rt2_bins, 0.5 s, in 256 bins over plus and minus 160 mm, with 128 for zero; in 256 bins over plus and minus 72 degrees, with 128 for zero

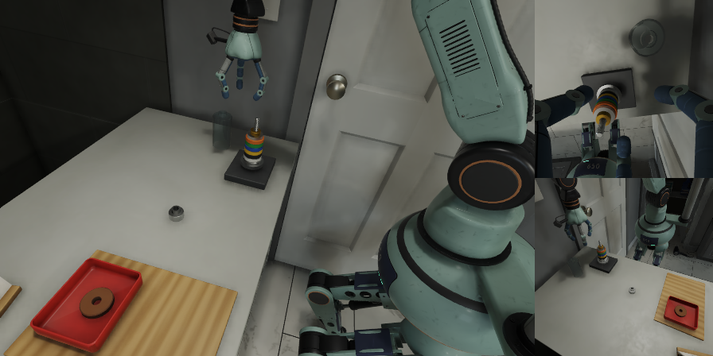R 490 -228 220, 0 1 -100, -62 -78 0, 75, tips 0 -46 147, 39 23 146, -40 23 146. Base. Camera 282 487 521, 11 -78 -62, -96 -23 13

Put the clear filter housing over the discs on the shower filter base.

0 175 90 90 128 127 163 120 128 128 128 128 128 128 128 128 128 128 128 128
